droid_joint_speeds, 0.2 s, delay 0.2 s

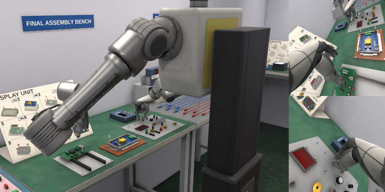R joints 19 55 -58 109 12 -43 53, 551 -256 828, 5 2 -100, 94 34 6, 0, tips 17 40 134, 17 61 135, 7 47 74, -11 44 65. L joints 18 50 -43 125 41 -60 11, 506 179 910, 0 0 -100, -65 76 0, 87, tips 10 1 134, 26 -102 135, 7 -102 136, -11 -43 71. Torso joints 845. Base. Camera -497 898 1418, 64 -72 -28, -75 -66 0

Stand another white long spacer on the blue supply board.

[0.02, 0.05, 0.02, 0.21, 0.02, -0.18, 0.04, 1.00, 0.000, 0.000, 0.000, 0.000, 0.000, 0.000, 0.000, 0.000, -0.007, 0.000, 0.004, -0.012, 0.00, 0.00, 0.00, 0.00, 0.00, 0.00, 0.00, 0.17, 0.000, 0.000, 0.000, 0.000, 0.000, 0.000, 0.000, 0.000, 0.000, 0.000, 0.000, 0.000, 0.000, 0.000, 0.000, 0.00]
